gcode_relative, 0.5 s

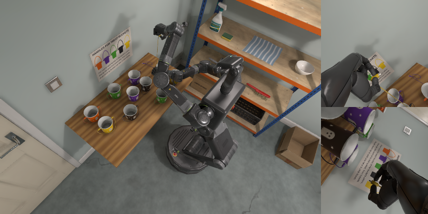R 577 -21 1020, 91 -36 -19, 37 93 0, 3, tips 18 34 107, 18 60 108, 6 44 74, -10 40 66, -22 39 60. L 569 -35 1332, 30 -6 -95, -94 16 -31, 0, tips 18 -36 107, 19 -54 108, 7 -45 63, -10 -43 56, -22 -42 51. Base. Camera -73 806 2143, 29 -43 -85, -77 -64 7

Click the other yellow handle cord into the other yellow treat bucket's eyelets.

T1 G91 G1 X0.0 Y0.0 Z0.0 A0.0 B0.0 C0.0 S1.2
T1 M100 (thumb) 0.0 -4.1 -0.8
T1 M100 (index) -0.1 1.1 -0.6
T1 M100 (middle) 0.0 -0.1 -1.7
T1 M100 (ring) 0.5 0.1 -1.8
T1 M100 (little) 0.3 0.0 -1.8
T2 G91 G1 X0.0 Y0.0 Z0.0 A0.0 B0.0 C0.0 S0.2
